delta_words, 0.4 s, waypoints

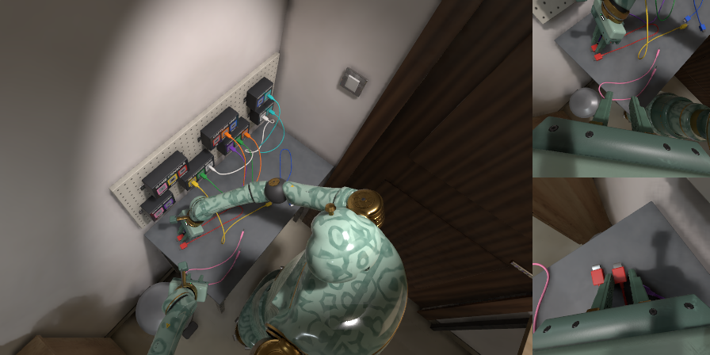R -208 1287 372, -43 87 -26, -52 0 86, 27. L -120 1111 177, 6 87 49, 99 -1 -11, 30. Base. Camera 2103, 10 89 45, 99 -11 0

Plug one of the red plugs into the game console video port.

R down 1 close 27 L tipaway 0
